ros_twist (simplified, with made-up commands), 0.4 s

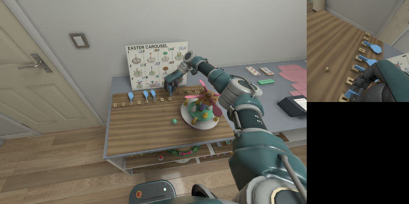R 612 -200 87, -20 1 -98, 6 100 0, 0, tips 15 39 124, 24 55 126, 6 54 125, -10 40 63, -21 39 57. Base. Camera 131 -14 618, 61 -9 -79, -15 -99 0

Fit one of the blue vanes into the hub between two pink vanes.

twist: {linear: {x: -0.072, y: -0.074, z: 0.254}, angular: {x: 0.02, y: -0.01, z: -0.99}}
gripper: {position: 0.000}
thumb: {thumb_x: 0.000, thumb_y: 0.000, thumb_z: 0.000}
index: {index_x: 0.000, index_y: -0.003, index_z: 0.000}
middle: {middle_x: 0.001, middle_y: -0.003, middle_z: -0.001}
ring: {ring_x: 0.000, ring_y: 0.000, ring_z: -0.009}
little: {little_x: -0.001, little_y: -0.001, little_z: -0.007}
cmd_vel: {linear: {x: 0.000, y: 0.000}, angular: {z: 0.000}}
